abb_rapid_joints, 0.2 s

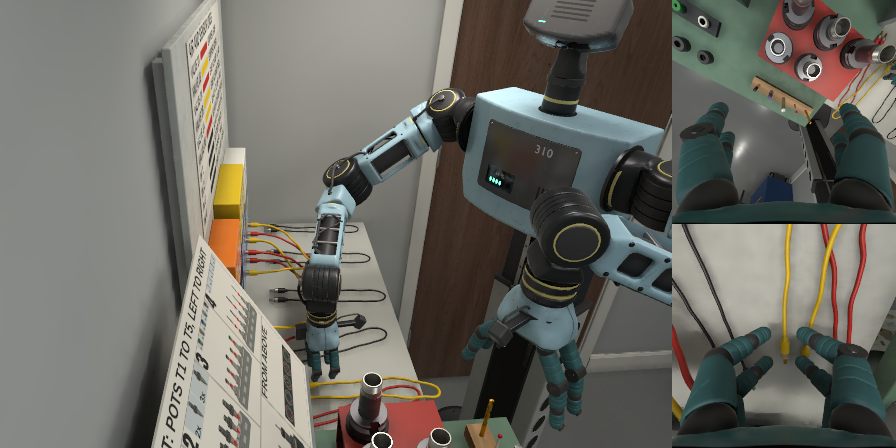R joints 50 27 -74 77 58 -79 -19, 481 -130 856, -3 1 -100, 40 92 0, 26, tips 19 -21 131, 19 21 131, -19 21 131, -19 -21 131. L joints 80 56 -63 102 -92 109 -46, 471 271 1175, 0 0 -100, 0 -100 0, 112, tips 19 66 131, 19 -66 131, -19 -66 131, -19 66 131. Torso joints 825. Base. Camera 952 484 1646, -54 -68 -49, -80 60 5
T_ROB_R: MoveAbsJ [49.8,27.1,-74.1,76.7,58.2,-78.7,-18.5], vmax, fine, tool0;
T_ROB_R: g_MoveTo 25.6;
T_ROB_R: Set_thumb [18.7,-20.9,131.4];
T_ROB_R: Set_index [18.6,20.9,131.0];
T_ROB_R: Set_middle [-18.6,20.8,130.9];
T_ROB_R: Set_ring [-18.6,-20.7,130.6];
T_ROB_L: MoveAbsJ [80.2,56.4,-63.1,102.1,-91.5,109.3,-45.8], vmax, fine, tool0;
T_ROB_L: g_MoveTo 111.7;
T_ROB_L: Set_thumb [18.6,66.1,131.0];
T_ROB_L: Set_index [18.6,-66.1,131.0];
T_ROB_L: Set_middle [-18.6,-66.1,131.0];
T_ROB_L: Set_ring [-18.6,66.1,131.0];
Set_torso [825.3];
Set_base [0.0,0.0,0.0];

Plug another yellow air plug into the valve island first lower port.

T_ROB_R: MoveAbsJ [48.1,25.6,-74.9,72.3,57.2,-75.3,-21.2], vmax, fine, tool0;
T_ROB_R: g_MoveTo 26.0;
T_ROB_R: Set_index [18.6,21.2,131.1];
T_ROB_R: Set_middle [-18.6,21.4,131.0];
T_ROB_R: Set_ring [-18.6,-20.8,130.6];
